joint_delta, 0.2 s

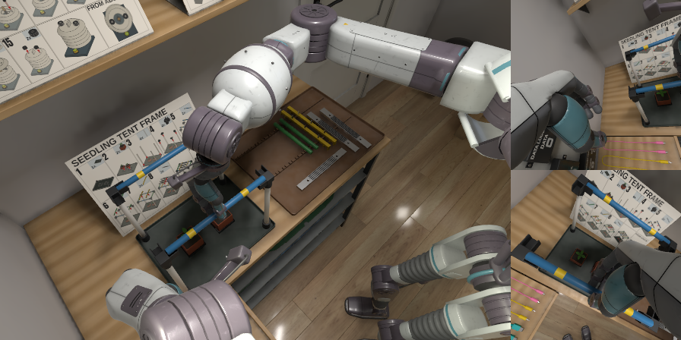R joints 99 36 -80 105 78 -100 113, 650 -49 315, -32 35 -88, 62 -63 -47, 9, tips 21 45 152, 33 74 154, 9 75 154. L joints 142 53 -123 112 85 -50 41, 698 200 437, 0 0 -100, -94 34 0, 36, tips 21 -30 154, 34 -86 155, 9 -86 154. Torso joints 535. Base. Camera 532 303 1003, 4 -57 -82, -100 -6 -1

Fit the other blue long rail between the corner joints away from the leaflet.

R496500499500496503500491t504533486i497482493m499484493 L500500500500500500500499t500501500i500499500m499500500 B500500500
